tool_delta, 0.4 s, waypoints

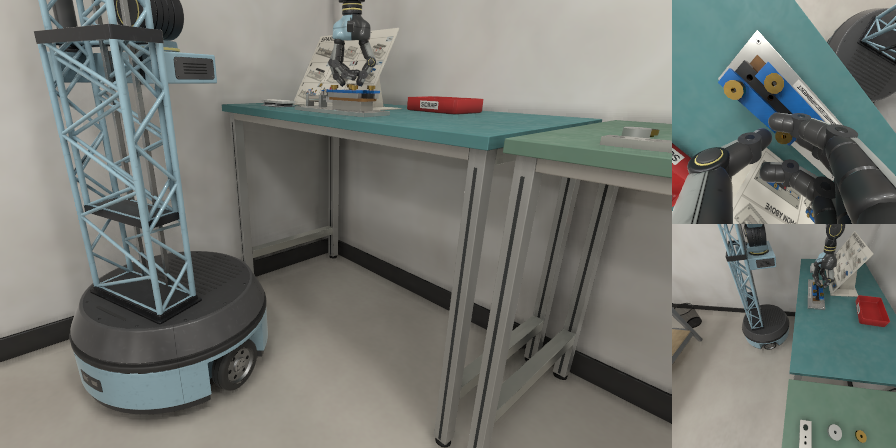R 47 -1 1299, 1 100 0, -99 0 13, 32, tips 0 -28 175, 30 -9 161, 0 27 178, -30 -17 149. Base. Camera 951, 0 35 94, 100 -1 0

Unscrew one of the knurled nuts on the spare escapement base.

R499500497500500578499t500500500i500500500m500501500r500500500
